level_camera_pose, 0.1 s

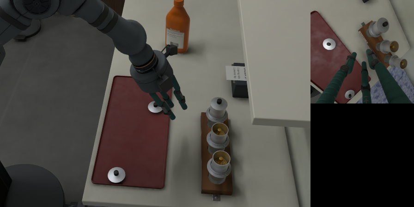R 56 840 691, 40 92 2, 92 -40 6, 37. Camera 979, 0 76 64, 100 0 0
R514710423540592502592460506037

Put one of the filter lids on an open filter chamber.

R507714432538592506592462512037
